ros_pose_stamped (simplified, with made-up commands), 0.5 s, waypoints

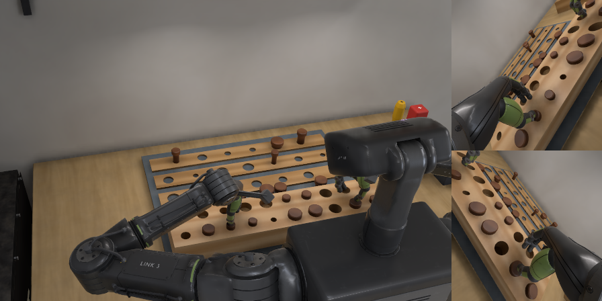R 401 -187 107, 5 1 -100, 90 43 5, 35, tips 15 22 124, 24 71 125, 7 72 125, -10 40 65, -21 40 59. L 398 142 108, 5 -2 -100, -90 44 -6, 24, tips 15 -28 124, 24 -67 125, 6 -68 125, -10 -41 66, -22 -39 59. Base. Camera -486 434 1035, 76 -23 -61, -27 -96 3
right_pose: {position: {x: 0.4008, y: -0.1875, z: 0.1071}, orientation: {x: 0.534, y: 0.845, z: 0.019, w: 0.016}}
right_gripper: {position: 0.0347}
right_thumb: {thumb_x: 0.0150, thumb_y: 0.0219, thumb_z: 0.1238}
right_index: {index_x: 0.0240, index_y: 0.0715, index_z: 0.1254}
right_middle: {middle_x: 0.0066, middle_y: 0.0717, middle_z: 0.1248}
right_ring: {ring_x: -0.0098, ring_y: 0.0403, ring_z: 0.0655}
right_little: {little_x: -0.0215, little_y: 0.0396, little_z: 0.0592}
left_pose: {position: {x: 0.3977, y: 0.1421, z: 0.1075}, orientation: {x: -0.531, y: 0.847, z: -0.022, w: 0.017}}
left_gripper: {position: 0.0244}
left_thumb: {thumb_x: 0.0151, thumb_y: -0.0281, thumb_z: 0.1243}
left_index: {index_x: 0.0241, index_y: -0.0671, index_z: 0.1252}
left_middle: {middle_x: 0.0058, middle_y: -0.0678, middle_z: 0.1248}
left_ring: {ring_x: -0.0097, ring_y: -0.0405, ring_z: 0.0662}
left_little: {little_x: -0.0216, little_y: -0.0392, little_z: 0.0593}
base: {forward: 0.0000, left: 0.0000, turn_left: 0.000}

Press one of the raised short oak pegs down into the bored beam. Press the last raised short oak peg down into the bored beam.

right_pose: {position: {x: 0.4412, y: -0.1725, z: 0.1233}, orientation: {x: 0.538, y: 0.843, z: 0.016, w: 0.014}}
right_gripper: {position: 0.0404}
right_thumb: {thumb_x: 0.0141, thumb_y: 0.0179, thumb_z: 0.1258}
right_index: {index_x: 0.0239, index_y: 0.0735, index_z: 0.1253}
right_middle: {middle_x: 0.0066, middle_y: 0.0737, middle_z: 0.1248}
right_little: {little_x: -0.0213, little_y: 0.0396, little_z: 0.0589}
left_pose: {position: {x: 0.4481, y: 0.1538, z: 0.1250}, orientation: {x: -0.531, y: 0.847, z: -0.021, w: 0.018}}
left_gripper: {position: 0.0472}
left_thumb: {thumb_x: 0.0153, thumb_y: -0.0157, thumb_z: 0.1244}
left_index: {index_x: 0.0241, index_y: -0.0761, index_z: 0.1252}
left_middle: {middle_x: 0.0058, middle_y: -0.0759, middle_z: 0.1248}
left_ring: {ring_x: -0.0097, ring_y: -0.0404, ring_z: 0.0655}
left_little: {little_x: -0.0211, little_y: -0.0390, little_z: 0.0593}
base: {forward: -0.0006, left: -0.0001, turn_left: 0.000}
